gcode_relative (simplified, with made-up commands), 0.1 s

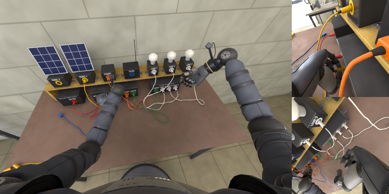R 561 -181 233, -17 95 -26, 28 -20 -94, 7, tips 18 31 106, 18 63 108, 6 44 74, -10 41 66, -21 39 59. L 576 278 27, 39 11 -91, 25 -97 -1, 0, tips 15 -37 105, 19 -58 108, 6 -45 63, -10 -43 56, -22 -42 51. Base. Head 0 53. Camera 120 0 656, 61 0 -79, 0 -100 0

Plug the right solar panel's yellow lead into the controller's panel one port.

T1 G91 G1 X0.0 Y0.0 Z0.0 A0.0 B0.0 C0.0 S7.3
T2 G91 G1 X-6.5 Y0.9 Z0.0
